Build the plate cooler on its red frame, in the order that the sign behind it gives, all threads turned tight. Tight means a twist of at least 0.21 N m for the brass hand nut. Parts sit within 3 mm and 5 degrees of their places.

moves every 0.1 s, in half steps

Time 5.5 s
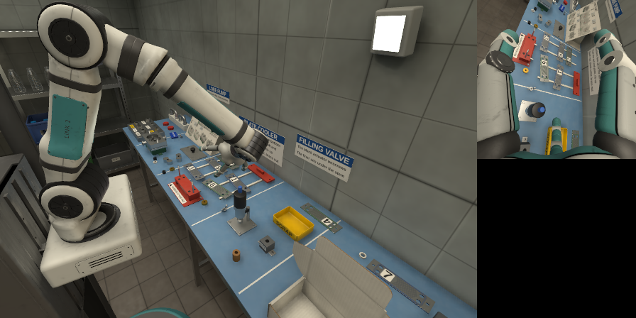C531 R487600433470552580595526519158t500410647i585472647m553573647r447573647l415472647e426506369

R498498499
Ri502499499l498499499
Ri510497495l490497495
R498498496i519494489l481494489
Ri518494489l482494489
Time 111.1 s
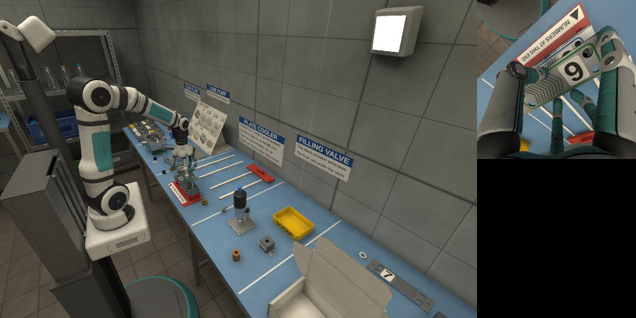C531 R430662500500600498582501557049t500467647i590471645m517527646r483527646l411471645e386547426

R500500497
R500502497501500501500
R500506497
R500508497
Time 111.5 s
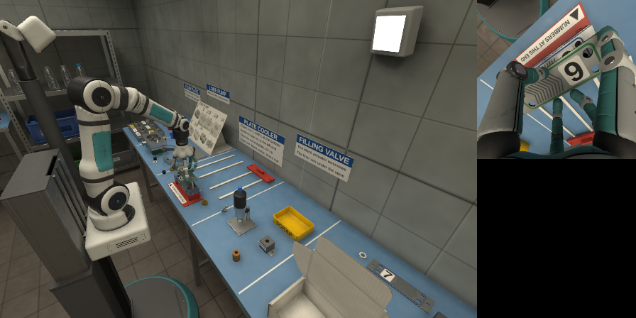C531 R430664500499600498582502557049t500467647i590471645m517527646r483527646l411471645e386547427

R500510497
R500512497
R500520497
R500526497
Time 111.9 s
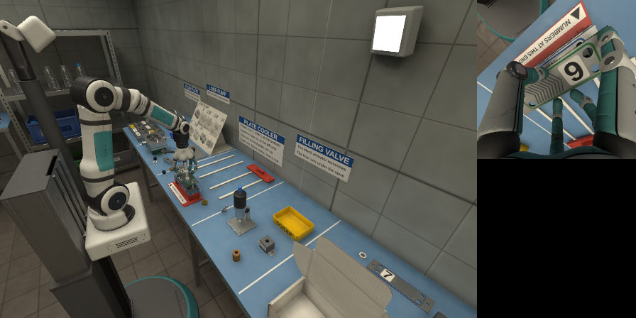C531 R430668500499600498582502557049t500467647i590471645m517527646r483527646l411471645e387547428

R500528497
R499526499
R497532497
R499542499
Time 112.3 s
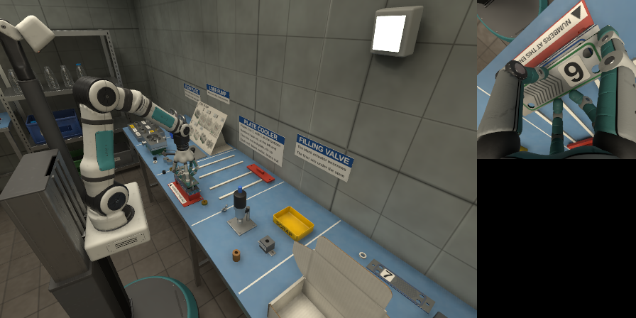C531 R430670500499600499582501557048t500467646i590471645m516527644r484527645l411470645e389548430

R500546497t500505498i502499498m502497500r499497500l498500498
R500542497t500503499i503499498m502498500l497499498
Rt500494502i501500500m500501500r500501500l499500500
Rt500492502i504499498m501504501r499505501l495498498
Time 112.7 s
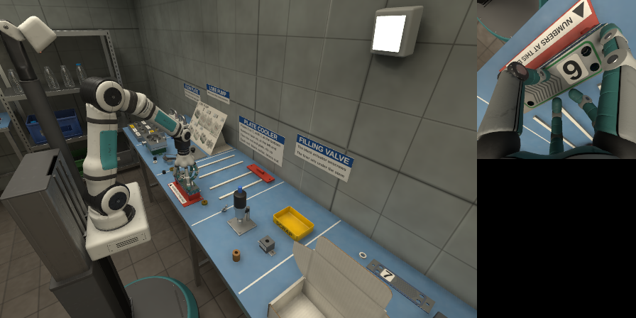C531 R430676501499600498582502557043t500470645i592470644m516525644r484524645l408470644e391549434

Rm501504501r498505501
Rt500495501m502504501r497504501
Rt500496500r498503500
Rt500494500m502504500r498504500
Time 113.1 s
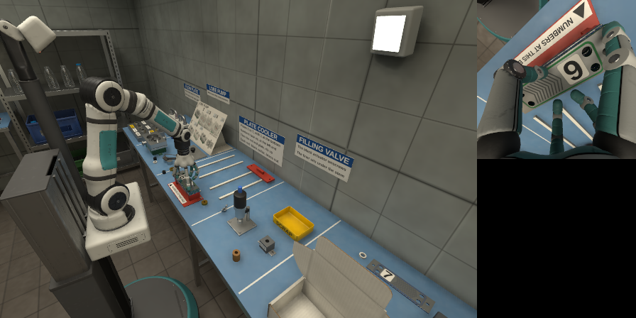C531 R430676500499600498582502557053t500464646i595470642m518529645r482529645l405469643e391549434

Rt500489501i508497495m506506501r495506501l492498495
Rt500492501i513495491m507506501r493506501l489497492
Ri514495490m506505501l486496490
Ri510497492l490497492
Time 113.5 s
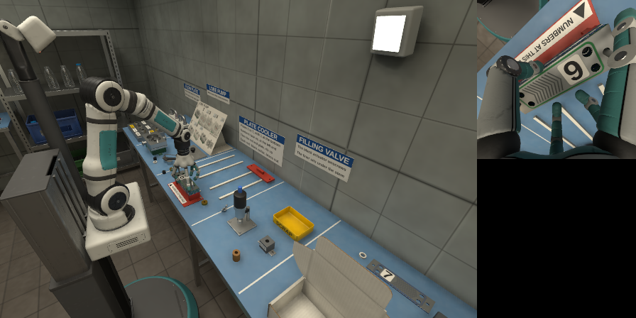C531 R430677500499600498582502557070t500456647i607465634m524535646r475535646l393465634e391549434

Ri507498494l493498494
Rm501501500r499501500l497499497
Rl496499496
Rl496499496
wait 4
R500500497
hold
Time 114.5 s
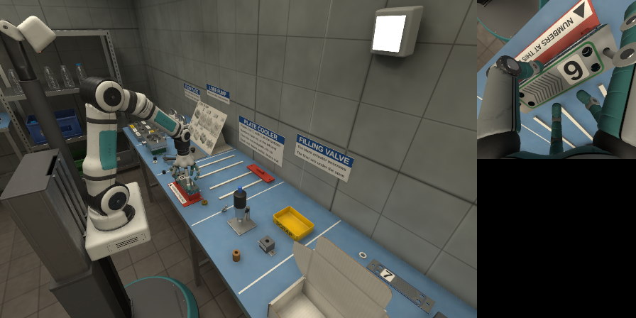C531 R430677500499600498582502557073t500456647i612464630m526536646r474536646l391465633e391549434

hold
hold
R499484499
R499466499
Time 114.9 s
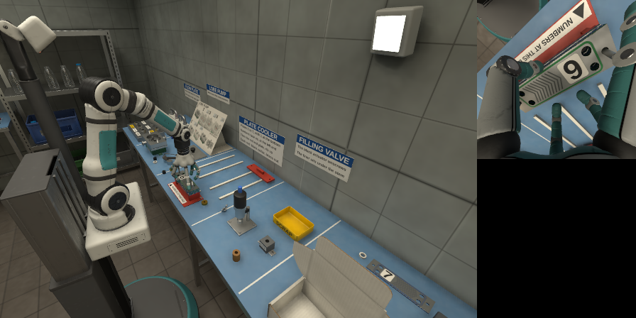C531 R430675501499600498582501557073t500455647i612464630m526536646r474536646l391465633e390549433

R500452497
R500446497
R500438497
R504434498m501500500r499501500
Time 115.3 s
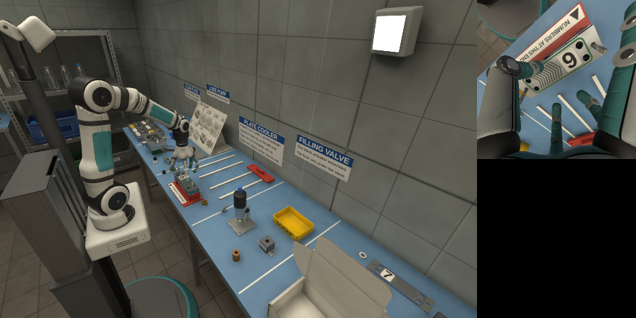C531 R430663500499600499582501557073t500455647i612464630m526536646r474536646l391465633e387547427

R537436498507500495500
R575440497514500491500
R599452494519500485500
R607466496521500479500
